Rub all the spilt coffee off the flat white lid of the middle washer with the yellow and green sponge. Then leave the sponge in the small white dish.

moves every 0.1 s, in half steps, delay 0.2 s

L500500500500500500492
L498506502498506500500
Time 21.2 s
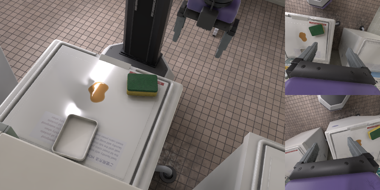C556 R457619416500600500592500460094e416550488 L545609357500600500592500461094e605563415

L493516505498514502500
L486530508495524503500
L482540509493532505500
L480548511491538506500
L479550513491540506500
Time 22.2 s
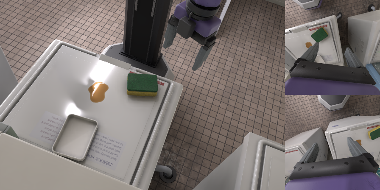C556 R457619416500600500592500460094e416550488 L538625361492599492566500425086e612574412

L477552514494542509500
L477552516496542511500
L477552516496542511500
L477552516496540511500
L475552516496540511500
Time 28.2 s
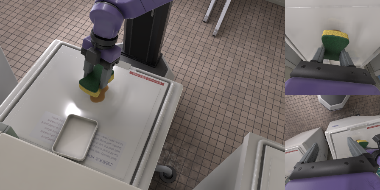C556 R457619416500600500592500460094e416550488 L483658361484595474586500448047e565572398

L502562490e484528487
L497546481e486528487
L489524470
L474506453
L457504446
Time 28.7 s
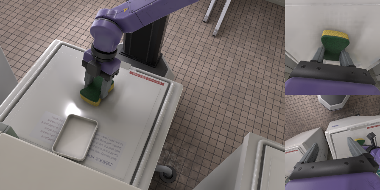C556 R457619416500600500592500460094e416550488 L482669358484595474586500449047e562578395

L434504480
L424504529e439512510
L440502575e454488516
L468502598e476472518
L499502608e497456520
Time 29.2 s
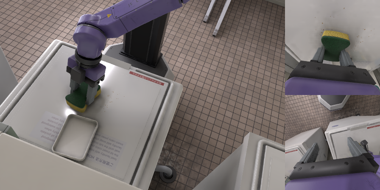C556 R457620416500600500592500460094e416550488 L470669357484595473586500449047e551581396

L522502605e509452520
L547502592e527452517
L568502573e544454514
L590502544e563462509
L602504518e579472504
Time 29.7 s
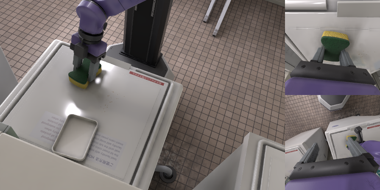C556 R457620416500600500592500460094e416550488 L475669378484595473586500449047e554571400

L605504490e587486499
L599502469500500498500e590498496
L581502443e579512492
L563502422e563522489
L539504405e541530485
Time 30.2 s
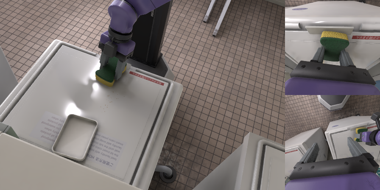C556 R457619416500600500592500460094e416550488 L496669376483595473586500449047e572568400

L520504398e519536483
L494502397e491538480
L470502403e467536480
L452502426e451532481
L446502452
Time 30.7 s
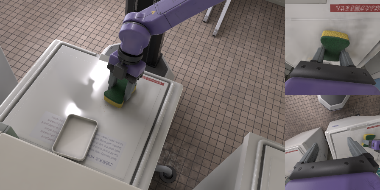C556 R457619416500600500592500460094e416550488 L498669353484595474586500449047e575575396

L459502477
L477502490
hold
hold
hold
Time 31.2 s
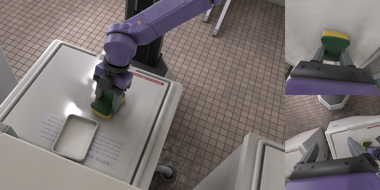C556 R457619416500600500592500460094e416550488 L492669349485595473586500449047e568578394

L500472502
L498444500
L483424481500492502500
L465428459500482500500e464492506
L443454433500470500500e423518499
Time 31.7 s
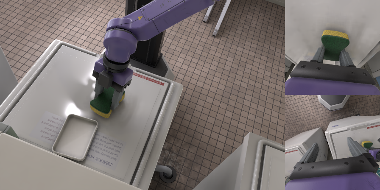C556 R457619416500600500592500460094e416550488 L491662348484595473586500450047e569575396

L429484418500466500500e397544494
L429502420500468500500
L441506435500474502500
L465502459500484502500
L485500481
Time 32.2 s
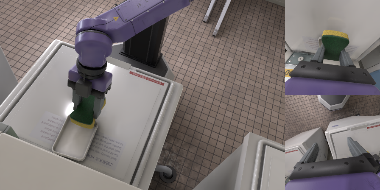C556 R457620416500600500592500460094e416550488 L478656332491595471595500470047e549583396

L497500495498498500500
L500500500
hold
L498500498
L493510481
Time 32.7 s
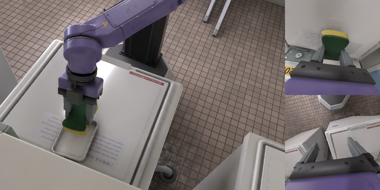C556 R457619416500600500592500460094e416550488 L476656330492595470596500474047e545586396

L487520461
L484534452
L485542457498498500500
L488542474
L494536487
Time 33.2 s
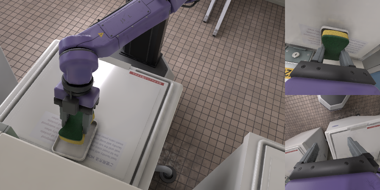C556 R457620416500600500592500460094e416550488 L473663322492595470597500474047e537596397

L499522496
hold
L500502500
hold
hold
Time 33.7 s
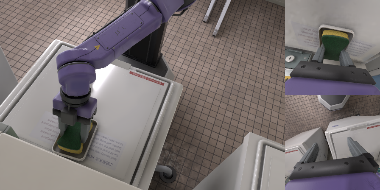C556 R457619416500600500592500460094e416550488 L473666321492595470597500474047e534601398

L500500500500500500534
hold
hold
hold
L500498500
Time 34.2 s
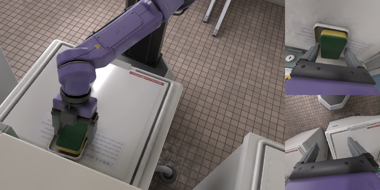C556 R457619416500600500592500460094e416550488 L473666321492595470597500474081e534601398

L500476500
L502450502
L503420509
L507404519
L513400541e556412496
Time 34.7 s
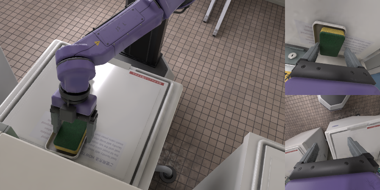C556 R457619416500600500592500460094e416550488 L473660322492595469597500474080e536596398

L519408562
L520426569
L519442562
L513468541
L507486519
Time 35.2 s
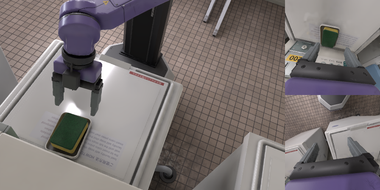C556 R457619416500600500592500460094e416550488 L477640334492595469597500474081e548577398

hold
hold
hold
hold
hold
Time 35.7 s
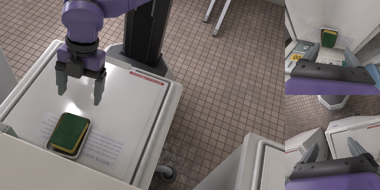C556 R457619416500600500592500460094e416550488 L477639336492595470597500474081e550575399

hold
hold
hold
hold
hold
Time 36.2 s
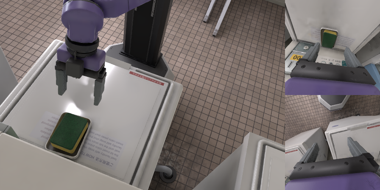C556 R457619416500600500592500460094e416550488 L477639336492595470597500474081e550575399

hold
hold
hold
hold
hold
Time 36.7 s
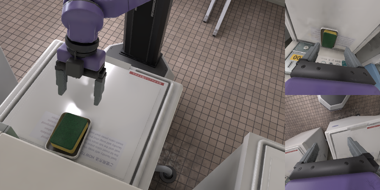C556 R457619416500600500592500460094e416550488 L477639336492595470597500474081e550575399

hold
hold
hold
hold
hold
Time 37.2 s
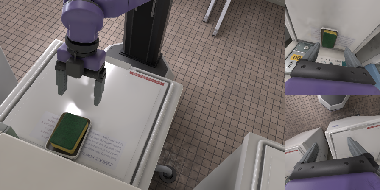C556 R457619416500600500592500460094e416550488 L477639336492595470597500474081e550575399

done
